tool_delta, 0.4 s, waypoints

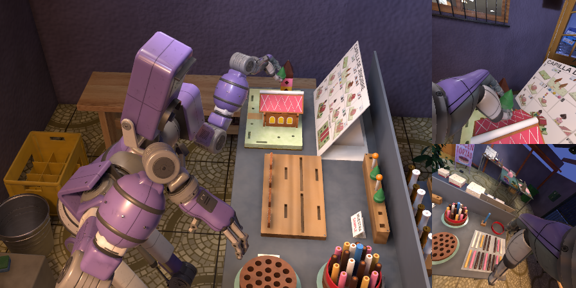R -25 887 701, 0 100 0, 92 0 -39, 96, tips 15 -12 123, 21 106 124, 4 106 125, -13 107 122. L 211 1162 1696, 65 76 1, -12 12 -98, 17, tips 15 -25 125, 15 -69 125, 7 -44 66, -10 -41 59. Base. Camera 2171, -2 66 75, 100 3 0

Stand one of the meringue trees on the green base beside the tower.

R500500500500500500500 L442442515483507506485t500494499i501506499m500499500r500500500 B500500500
